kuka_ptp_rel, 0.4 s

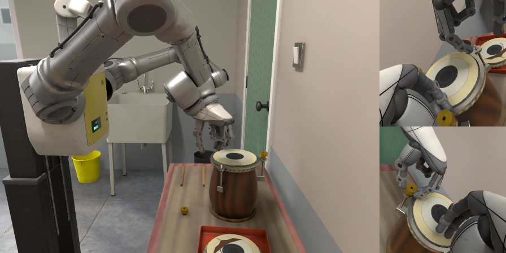R joints 119 56 -112 124 -113 41 -102, 508 -68 271, 1 1 -100, 88 47 1, 39, tips 14 23 134, 26 78 135, 7 79 135, -11 44 71. L joints 96 60 -94 113 -103 40 -142, 549 70 237, 0 0 -100, -72 69 0, 21, tips 15 -31 134, 26 -68 135, 7 -70 134, -11 -45 62. Torso joints 696. Base. Camera 481 -928 595, -4 96 -28, 100 4 -1

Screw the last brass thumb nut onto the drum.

R: PTP_REL {A1 -4.63, A2 -0.67, A3 3.69, A4 13.90, A5 -13.43, A6 10.15, A7 16.92}
R: GRIP(39.4)
L: PTP_REL {A1 -0.07, A2 -0.06, A3 -0.04, A4 -0.22, A5 0.17, A6 -0.08, A7 -0.25}
L: GRIP(6.2)
L: SET_ring({ring_x 0.0, ring_y -2.1, ring_z -1.2})
